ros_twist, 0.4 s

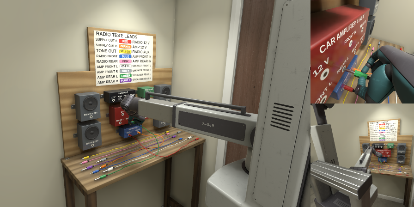R 801 145 1001, 48 10 -87, 19 -98 0, 0, tips 16 36 105, 19 57 103, 7 32 69, -8 28 63, -17 31 55. Base. Camera -273 644 1419, 83 -50 -24, -51 -86 2

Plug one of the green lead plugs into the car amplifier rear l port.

twist: {linear: {x: 0.030, y: 0.005, z: -0.004}, angular: {x: 0.00, y: 0.00, z: 0.00}}
gripper: {position: 0.000}
thumb: {thumb_x: 0.000, thumb_y: 0.000, thumb_z: 0.000}
index: {index_x: 0.000, index_y: 0.000, index_z: 0.000}
middle: {middle_x: 0.000, middle_y: 0.000, middle_z: 0.000}
ring: {ring_x: 0.000, ring_y: 0.000, ring_z: 0.000}
little: {little_x: 0.000, little_y: 0.000, little_z: 0.000}
cmd_vel: {linear: {x: 0.000, y: 0.000}, angular: {z: 0.000}}
